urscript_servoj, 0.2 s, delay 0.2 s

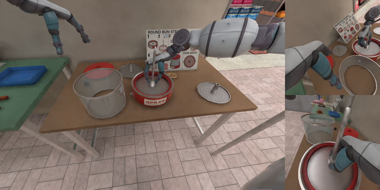R joints -38 113 64 103 128 -49 -23, 687 -270 102, -28 23 -93, 65 76 -1, 22, tips 20 36 153, 34 79 155, 9 79 154. L joints 112 33 -46 92 82 -89 11, 801 72 316, -13 -12 -98, -71 70 1, 119, tips 21 14 152, 30 -130 154, 6 -130 154. Torso joints 282. Base. Camera 250 -30 491, 64 -25 -72, -37 -93 0
servoj([-0.6639, 1.9805, 1.1198, 1.7998, 2.2346, -0.8638, -0.4068]) # right
rq_move(207) # right
set_thumb([0.020, 0.036, 0.153]) # right
set_index([0.034, 0.079, 0.155]) # right
set_middle([0.009, 0.079, 0.154]) # right
servoj([1.9634, 0.5783, -0.8009, 1.6125, 1.4323, -1.5505, 0.1902]) # left
rq_move(0) # left
set_thumb([0.021, 0.014, 0.152]) # left
set_index([0.030, -0.130, 0.154]) # left
set_middle([0.006, -0.130, 0.154]) # left
set_torso([0.282])
set_base([0.000, 0.000, 0.0000])

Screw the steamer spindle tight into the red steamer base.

servoj([-0.5097, 1.8859, 0.9590, 2.0168, 1.7109, -0.6195, 0.4049]) # right
rq_move(238) # right
set_thumb([0.023, 0.054, 0.148]) # right
set_index([0.033, 0.072, 0.153]) # right
set_middle([0.009, 0.073, 0.152]) # right
servoj([1.9638, 0.5781, -0.8014, 1.6106, 1.4319, -1.5509, 0.1888]) # left
set_base([0.000, 0.000, 0.0001])
